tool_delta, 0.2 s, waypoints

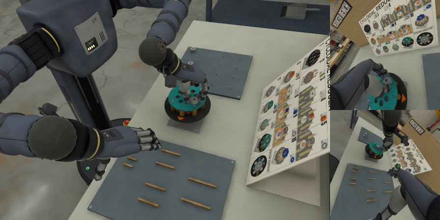R -141 515 330, 0 100 0, 78 0 63, 96, tips 15 -26 115, 21 119 115, 4 121 117, -12 121 113, -28 117 92. L 37 576 577, 0 100 1, -97 0 -25, 16, tips 15 -31 124, 24 -63 126, 6 -61 125, -10 -42 56, -22 -42 51. Base. Camera 707, -7 73 68, 100 9 0

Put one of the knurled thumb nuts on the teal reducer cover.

R500500500500501501500t500500500m500499500l500501499 L501500501500501500486t502488497i499506498m500505498r500500500l500500500 B500500500
